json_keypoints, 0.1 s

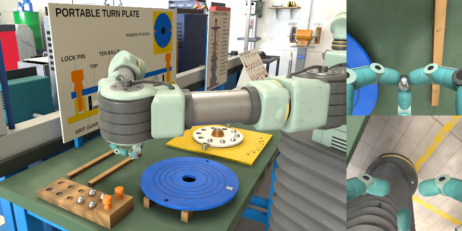R 342 -313 170, 0 0 -100, -83 -56 0, 40, tips 0 -28 133, 24 14 133, -24 13 133. L 408 465 62, 0 0 -100, 58 81 0, 14, tips 0 15 132, 13 -7 132, -13 -7 132. Base. Camera -299 743 424, 82 -48 -31, -50 -87 1
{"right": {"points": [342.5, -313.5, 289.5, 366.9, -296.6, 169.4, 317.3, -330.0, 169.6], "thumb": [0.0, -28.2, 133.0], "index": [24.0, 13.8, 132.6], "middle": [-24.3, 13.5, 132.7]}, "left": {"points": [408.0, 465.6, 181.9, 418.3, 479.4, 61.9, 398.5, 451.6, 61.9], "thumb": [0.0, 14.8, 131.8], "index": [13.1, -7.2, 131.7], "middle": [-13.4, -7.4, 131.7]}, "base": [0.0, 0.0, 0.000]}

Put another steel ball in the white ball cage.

{"right": {"points": [342.6, -313.6, 289.4, 366.9, -296.5, 169.4, 317.5, -329.8, 169.5], "thumb": [0.0, -28.8, 132.3], "index": [24.2, 14.0, 132.7], "middle": [-24.5, 13.6, 132.8]}, "left": {"points": [430.2, 394.8, 181.4, 435.8, 401.7, 61.3, 424.0, 385.7, 61.5], "thumb": [0.0, 11.0, 129.8], "index": [6.9, -3.9, 128.0], "middle": [-7.1, -4.1, 128.0]}, "base": [0.0, -0.1, 0.000]}
